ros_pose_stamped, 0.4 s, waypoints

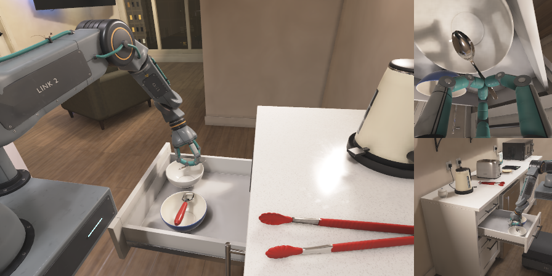R 266 540 731, 38 -21 -90, 89 34 30, 2, tips 0 -7 133, 11 6 133, -7 4 133. Camera 483 -133 1257, -21 84 -51, 98 21 -5
pose: {position: {x: 0.2664, y: 0.5404, z: 0.7307}, orientation: {x: 0.573, y: 0.788, z: 0.027, w: 0.224}}
gripper: {position: 0.0022}
thumb: {thumb_x: 0.0000, thumb_y: -0.0067, thumb_z: 0.1330}
index: {index_x: 0.0109, index_y: 0.0062, index_z: 0.1335}
middle: {middle_x: -0.0070, middle_y: 0.0037, middle_z: 0.1333}

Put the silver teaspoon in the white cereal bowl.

pose: {position: {x: 0.2662, y: 0.5397, z: 0.6882}, orientation: {x: 0.572, y: 0.789, z: 0.029, w: 0.223}}
gripper: {position: 0.0000}
thumb: {thumb_x: 0.0000, thumb_y: -0.0029, thumb_z: 0.1307}
index: {index_x: 0.0049, index_y: 0.0022, index_z: 0.1296}
middle: {middle_x: -0.0012, middle_y: 0.0010, middle_z: 0.1291}
